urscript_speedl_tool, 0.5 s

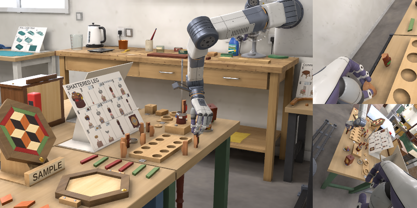R 460 217 2381, 0 100 0, -72 0 -69, 16, tips 17 25 106, 17 69 108, 7 43 74, -10 40 66, -22 39 60. L 167 531 1751, -16 98 -8, -43 1 90, 15, tips 15 -29 125, 24 -59 126, 7 -60 126, -10 -41 66, -21 -39 60. Base. Camera 587, 0 23 97, 100 0 0

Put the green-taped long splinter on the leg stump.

speedl(in_tool([0.000, 0.000, 0.000, 0.00, 0.00, 0.00]), a=5) # right
rq_move(211) # right
set_thumb([0.000, 0.000, 0.000]) # right
set_index([0.000, 0.000, 0.000]) # right
set_middle([0.000, 0.000, 0.000]) # right
set_ring([0.000, 0.000, 0.000]) # right
set_little([0.000, 0.000, 0.000]) # right
speedl(in_tool([0.000, 0.000, 0.000, 0.00, 0.00, 0.00]), a=5) # left
rq_move(255) # left
set_thumb([0.000, -0.003, -0.003]) # left
set_index([-0.001, 0.005, -0.002]) # left
set_middle([-0.002, -0.001, -0.002]) # left
set_ring([0.000, 0.001, -0.002]) # left
set_little([-0.001, -0.001, -0.002]) # left
set_base([0.000, 0.000, 0.000])
